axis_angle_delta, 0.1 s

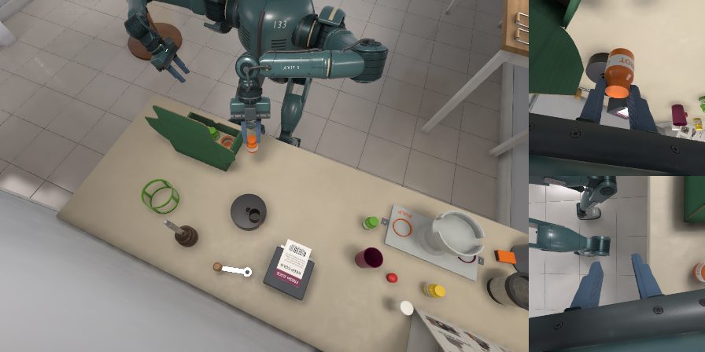R 309 -257 895, -11 48 -87, 98 21 0, 38. L 509 135 971, 45 22 -87, -45 90 0, 28. Base. Camera 875 333 1612, -38 -16 -91, -41 91 1

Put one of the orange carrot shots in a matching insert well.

right position: 0.0 0.0 0.0
left position: 0.0 0.1 0.0; rotation: -0.72 0.52 0.46 0.1; gripper: 2.4
base: -1.8 -2.4 -0.1
